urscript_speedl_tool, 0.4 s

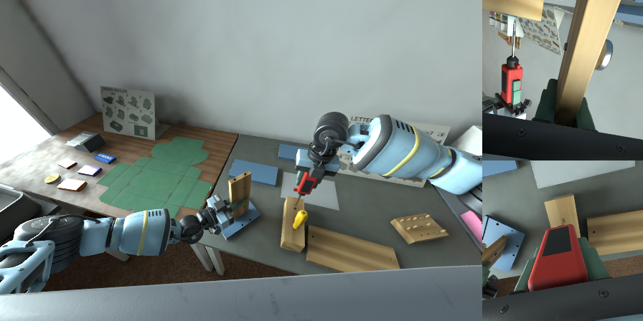R 219 430 331, 0 100 0, 97 0 -24, 42. L 6 529 336, 82 -1 57, -57 0 82, 16. Base. Head -3 45. Camera 1423, 0 70 71, 100 0 0

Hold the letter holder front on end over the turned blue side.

speedl(in_tool([-0.014, -0.001, 0.056, 0.00, 0.00, 0.00]), a=5) # right
rq_move(181) # right
speedl(in_tool([0.000, 0.000, 0.000, 0.00, 0.00, 0.00]), a=5) # left
rq_move(255) # left
set_base([0.000, 0.000, 0.000])
set_head([0.00, 0.00])
